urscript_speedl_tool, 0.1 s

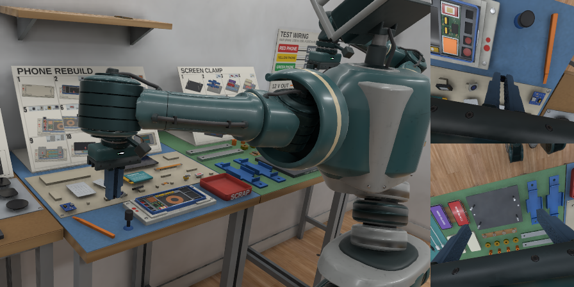R 343 189 1204, 0 100 0, -74 0 -67, 110. L -191 418 831, -1 100 0, -74 -1 -67, 8. Base. Camera 460, 4 31 95, 99 -11 0

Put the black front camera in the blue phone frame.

speedl(in_tool([0.000, 0.000, 0.000, 0.00, 0.00, 0.00]), a=5) # right
rq_move(0) # right
speedl(in_tool([0.163, -0.137, 0.000, 0.05, 0.04, -0.03]), a=5) # left
rq_move(241) # left
set_base([0.000, 0.000, 0.00])
